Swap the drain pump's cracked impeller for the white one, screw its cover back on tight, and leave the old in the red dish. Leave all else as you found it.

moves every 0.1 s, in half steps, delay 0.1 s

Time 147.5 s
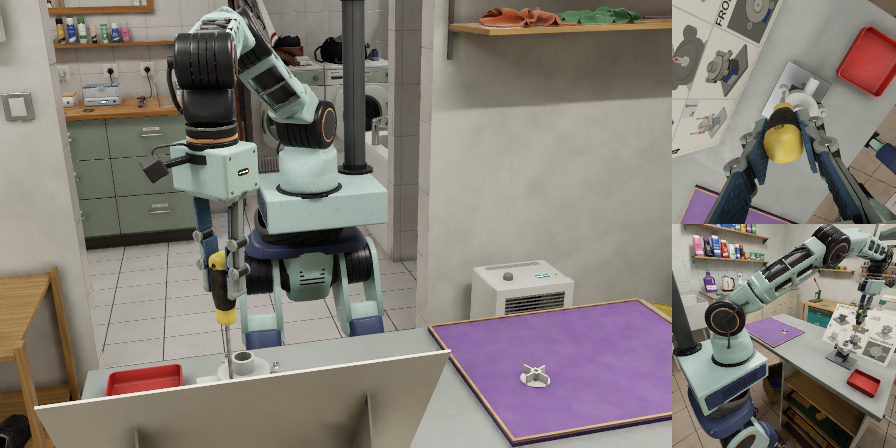C520 R458592446499600501413499548031e456524533

R499502498499396498500
R501502497499396498500
R502502499499394498500
R502502499499394498500e482508500
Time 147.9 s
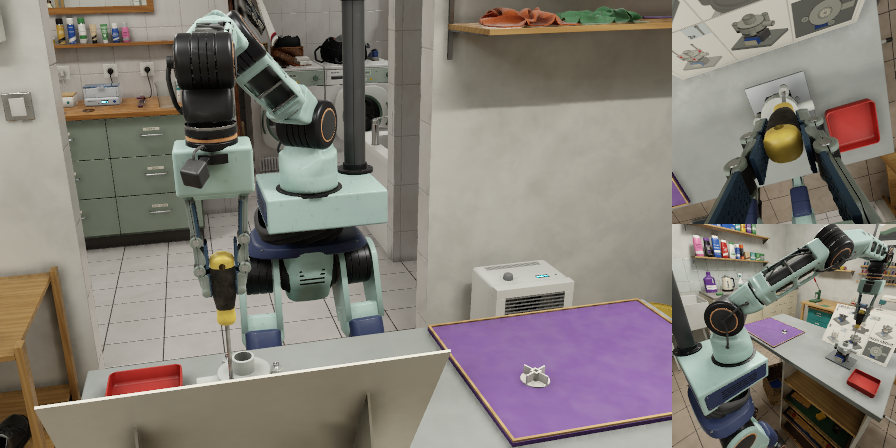C520 R458592446499600501404500472031e453525533

R502502499499396498500
R499502498499394498500
R499502498499396498500
R501502497499396498500
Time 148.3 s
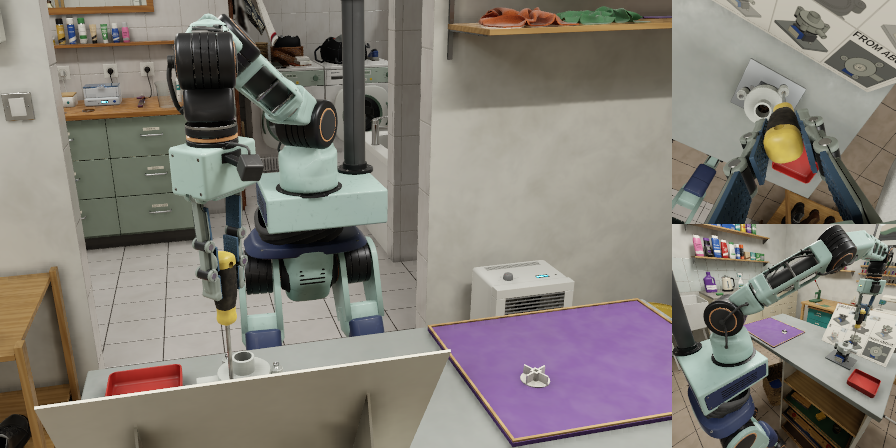C520 R458592446499600500454500411031e450527533

R502502499499394498500e484512499
R502502499499396498500
R500502500499396498500
R499502498499402498500
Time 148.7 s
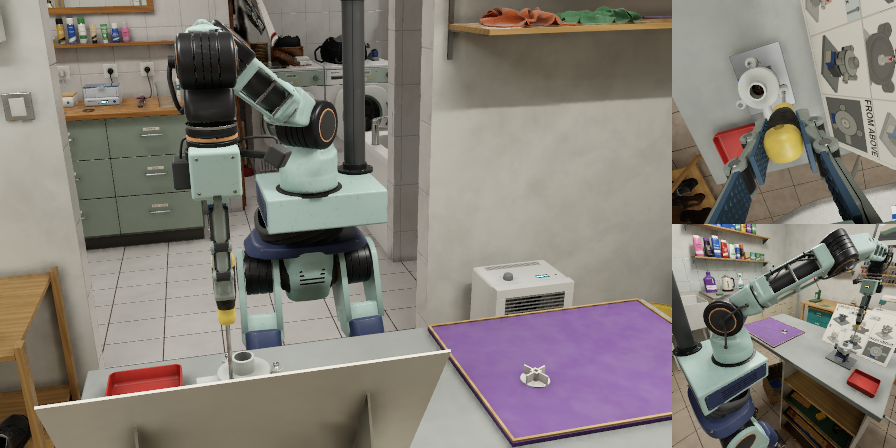C520 R458592446499600500531500405031e448529533

R499502498499440498500
R501502497500478500500
R502502499
hold
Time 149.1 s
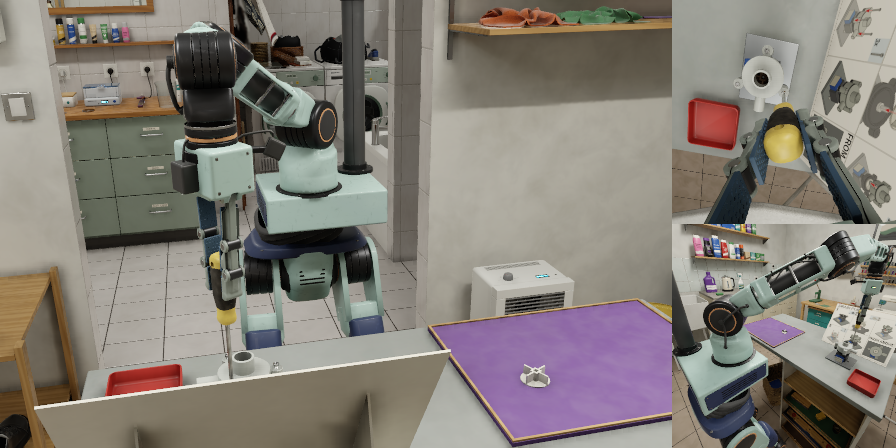C520 R458592446499600500564501423031e447530533

R500500500499502498500
R499496498499510498500
R500490500499526498500
R502490499499558498500e502498499
